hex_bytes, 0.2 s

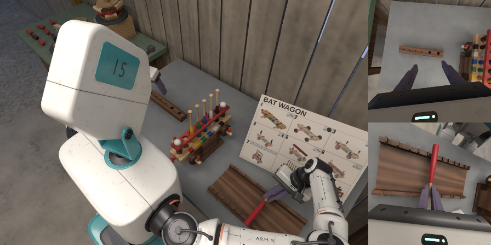R 250 938 389, -41 91 6, -66 -34 67, 9. L -193 746 844, 17 94 29, 86 0 -51, 80. Base. Camera 987, -7 76 64, 100 9 0

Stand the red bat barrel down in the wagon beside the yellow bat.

84D90B7257A279C72FFFC800800800800800800602800800800
